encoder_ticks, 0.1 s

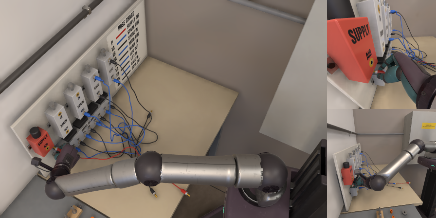R joints -16 85 -1 30 113 -74 -16, 814 -4 136, 65 -35 -67, -32 -93 18, 1, tips 14 36 125, 16 59 127, 7 45 64, -10 43 57, -22 41 52. Torso joints 789. Base. Camera 245 507 1280, 16 -57 -80, -96 -27 0
1871,3017,2033,2387,3329,1205,1862,1,14,36,125,16,59,127,7,45,64,-10,43,57,-22,41,52,789,0,0,2048

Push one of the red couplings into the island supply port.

1871,3018,2033,2386,3329,1205,1861,0,15,47,122,17,47,124,7,45,64,-10,43,57,-21,41,52,789,0,0,2048
